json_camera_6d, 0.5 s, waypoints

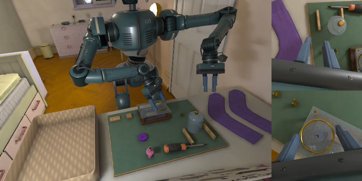R 130 73 807, 46 87 19, -60 47 -65, 79. L 347 -5 707, 2 100 6, -99 1 10, 26. Base. Camera 590, -7 -84 -55
{"right": {"position": [0.130, 0.073, 0.807], "rotation": [0.649, -0.185, -0.738, -0.603, 0.466, -0.647], "gripper": 0.079}, "left": {"position": [0.347, -0.005, 0.707], "rotation": [-0.103, 0.061, -0.993, -0.995, 0.010, 0.103], "gripper": 0.026}, "base": [0.000, 0.000, 0.000]}

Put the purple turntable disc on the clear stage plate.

{"right": {"position": [0.113, 0.067, 0.773], "rotation": [0.650, -0.185, -0.737, -0.605, 0.462, -0.649], "gripper": 0.052}, "left": {"position": [0.347, -0.004, 0.707], "rotation": [-0.102, 0.061, -0.993, -0.995, 0.010, 0.103], "gripper": 0.026}, "base": [0.000, 0.000, 0.000]}
